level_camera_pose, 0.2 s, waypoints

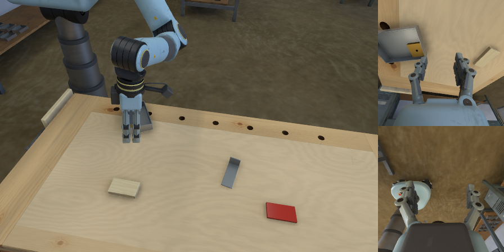R -934 487 560, 0 100 0, -99 0 15, 104. L -140 499 478, -10 99 -6, 19 -4 -98, 62. Camera 556, 3 70 71, 100 -5 0
R267622390500600500401500515104 L465625370490599494519496402062

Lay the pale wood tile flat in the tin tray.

R266622390500600500401500515104 L465624354498600495506495400062
